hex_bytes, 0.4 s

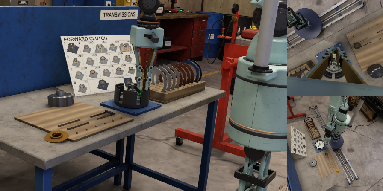R 30 412 1664, 0 100 -1, -95 0 -32, 10. Camera 535, 2 27 96, 100 -8 0

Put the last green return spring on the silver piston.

6B98AD7057FB7F9B90FFF
